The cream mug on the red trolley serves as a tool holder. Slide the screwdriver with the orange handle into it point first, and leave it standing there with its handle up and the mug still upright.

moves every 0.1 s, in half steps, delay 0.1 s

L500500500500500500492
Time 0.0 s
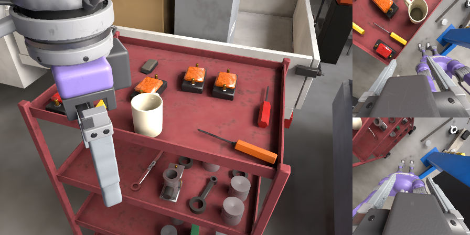C540 R482562300500600500546500411080e431558243 L448562380500600500545500411080e395558327

L510504498500504500500
L528510497500508497484
L549518495500514494500
L569526492500522492491
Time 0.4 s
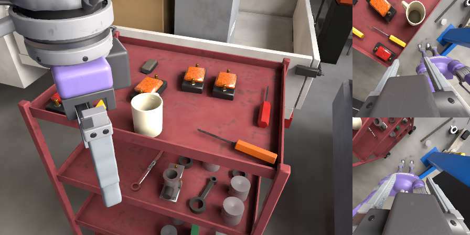C540 R482562300500600500545500411080e431558243 L454564380502600500540499408064e396558327

L583534489500526492500
L593536488500526492492
L597538489498526490500
L597540489498526490500
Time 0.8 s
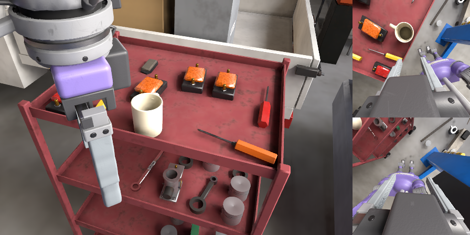C540 R482562300500600500546500411080e431558243 L474572377508600499521497402048e400559329

L595540489498526490500
L595542489500524492500
L595542489500524492500
L595542489498524490500
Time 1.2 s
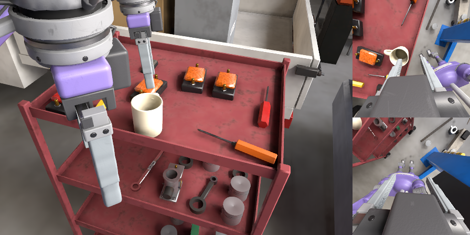C540 R482562300500600500546500411080e431558243 L495581375514599496502496400048e408561332

L592544489498524490500
L592544489500522492500
L592544489500522492500
L592546486500524492500
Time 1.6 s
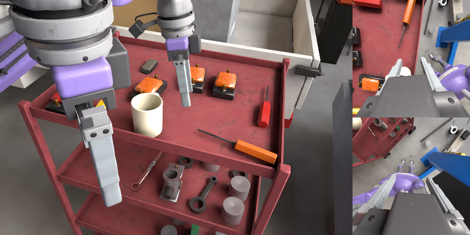C540 R482562300500600500546500411080e431558243 L515591373519598493484496401048e419566336

L590548488498524490500
L590550488500524489500
L585552488501524490500
L580552487500524492500
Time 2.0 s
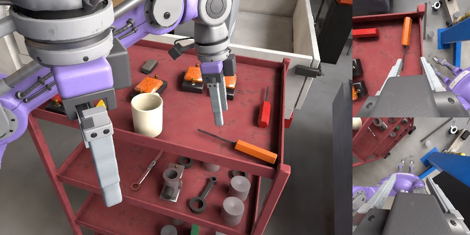C540 R482562300500600500546500411080e431558243 L534602370524597489466498406048e431573339

L571550488499522493500
L558546490499520493500
L542536491500514494500
L527526493501508496500
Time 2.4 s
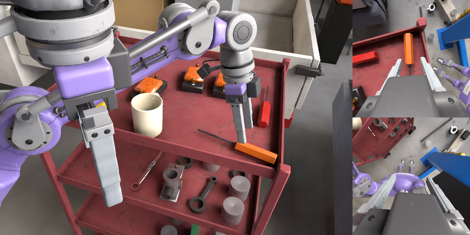C540 R482562300500600500546500411080e431558243 L548612367526595485452499412048e440581341

L514516497500506497500
L504506499
hold
hold
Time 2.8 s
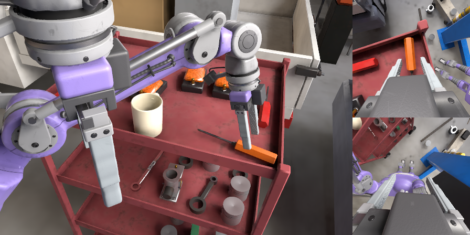C540 R482562300500600500546500411080e431558243 L549614367527595484450500413048e440581341

L500502500
L506514500
L511528500500498500500
L513534498
L510534496
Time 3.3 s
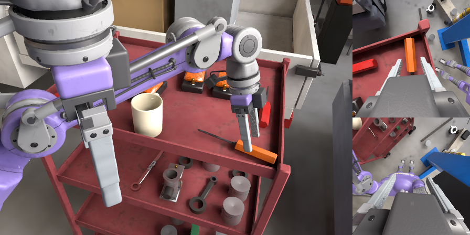C540 R482562300500600500546500411080e431558243 L551618367527595484451500413048e440581341

L508530494
L507522496
L504512499
hold
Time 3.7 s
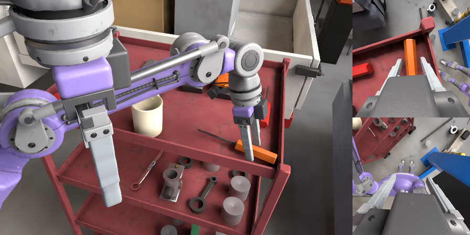C540 R482562300500600500546500411080e431558243 L553624366527595484451500413048e440581340

hold
hold
L499500499500500500460
L500500500500500500460
L500500500500500500460
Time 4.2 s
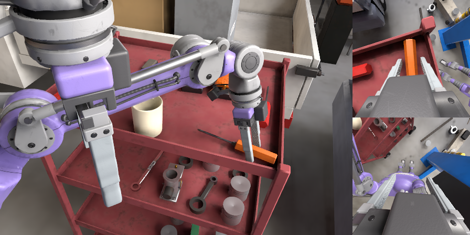C540 R482562300500600500546500411080e431558243 L553624366527595484451500413042e440580340

L500500500500500500460
L500500500500500500470
hold
L500490500
L499474501500500497500
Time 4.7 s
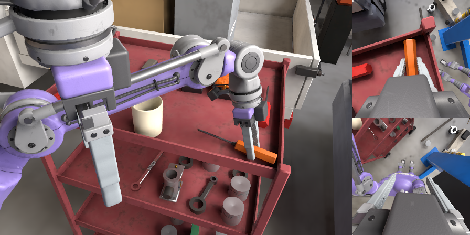C540 R482562300500600500546500411080e431558243 L553624366527595484451500413029e440581340

L494452500497500494500
L489428503494500492500
L482412504491500486500
L472406506489500480500
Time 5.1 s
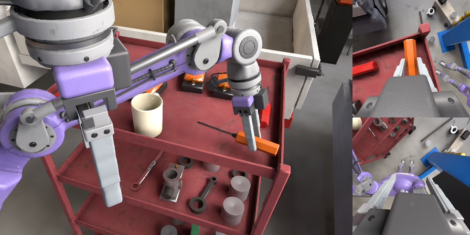C540 R482562300500600500546500411080e431558243 L551612366532593482451500413029e439580342

L462404507486498475500
L453408510484498473500
L445414513483500472500
L438420515481500470500
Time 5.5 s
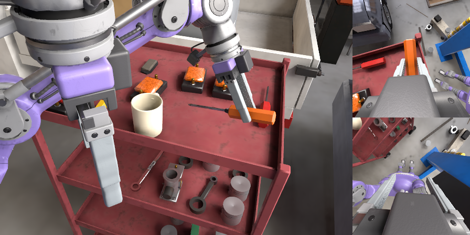C540 R482562300500600500546500411080e431558243 L542591368548583473451499413029e424570341

L432428515481498470500
L428436516481498470500
L427442518483500469500
L429450518481500468500
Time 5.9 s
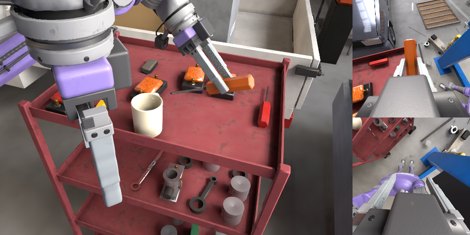C540 R482562300500600500546500411080e431558243 L527576372566565463452498412029e406561334

L434460516480500469500
L441468515481500470500
L452474512484500473500
L466482509486500478500
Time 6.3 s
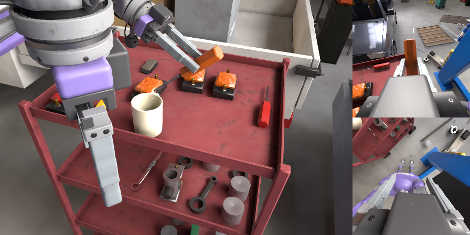C540 R482562300500600500546500411080e431558243 L513567375579543456452498412029e395558327

L479488504489500483500
L486492503491500489500
L493496501496500493500
hold
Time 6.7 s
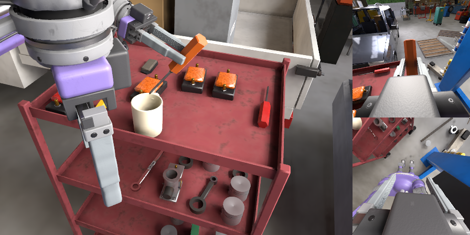C540 R482562300500600500546500411080e431558243 L508565376583530453452497412029e393558324

L500500500
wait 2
L496514501
L490530504
L486546509
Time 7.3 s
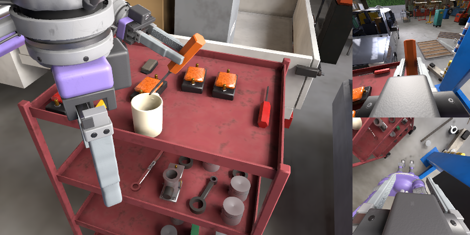C540 R482562300500600500546500411080e431558243 L508567377583529453452497412029e393558324

L483558511
L480562511499500501500
L480558509
L485552507
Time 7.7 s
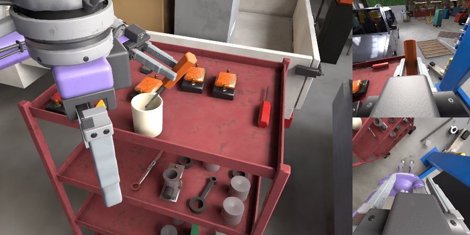C540 R482562300500600500546500411080e431558243 L504579379583528453452496412029e392558323

L486544506
L489536506
L490528504
L493522504
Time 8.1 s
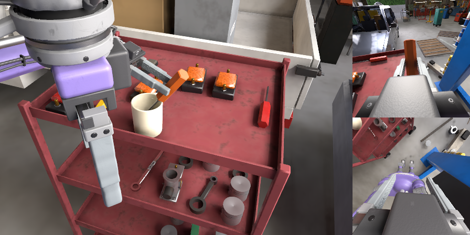C540 R482562300500600500546500411080e431558243 L501588380583529453452496412029e392558323

L494516503
L496508501
L499502501
hold
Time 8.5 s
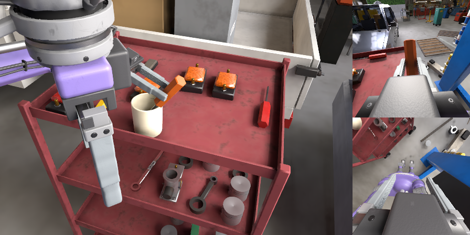C540 R482562300500600500546500411080e431558243 L500591381583529453452496412029e393558323

hold
L500500500500500500516
hold
hold
hold
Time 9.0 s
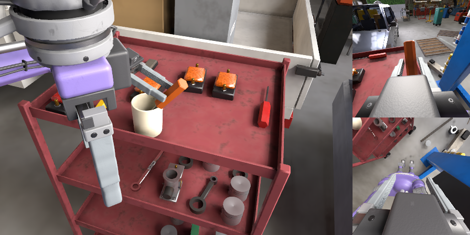C540 R482562300500600500546500411080e431558243 L500591381583529453452496412044e393558323

L499498501500500500511
L487488507
L470478516500500500508
L452466526
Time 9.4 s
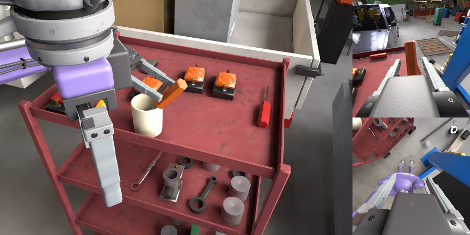C540 R482562300500600500546500411080e431558243 L497589383583529453452496412064e392558323

L441456534
L442454536
L449460532
L462472522
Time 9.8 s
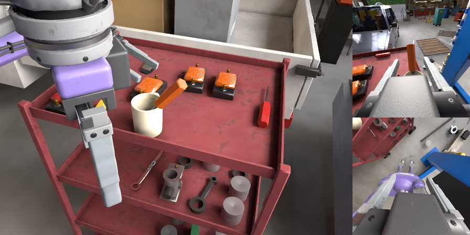C540 R482562300500600500546500411080e431558243 L485580390583529453452496412064e392558323

L475480514
L487490507
hold
L500500500
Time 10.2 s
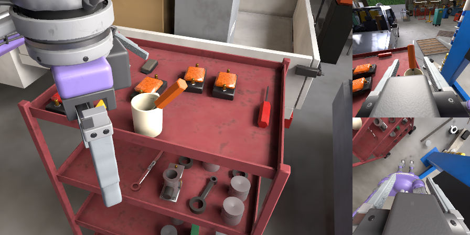C540 R482562300500600500546500411080e431558243 L481577392583529453452496412064e392558324

hold
hold
hold
hold
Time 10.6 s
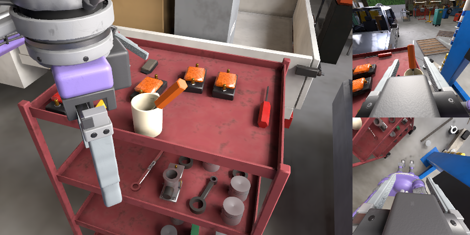C540 R482562300500600500546500411080e431558243 L481577392583529453452496412064e392558324

hold
hold
hold
hold
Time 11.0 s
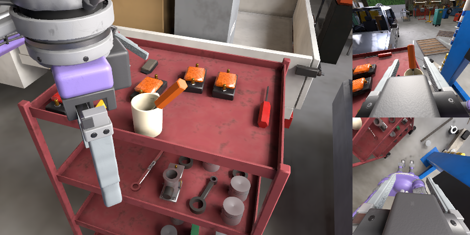C540 R482562300500600500546500411080e431558243 L481577392583529453452496412064e392558324

done
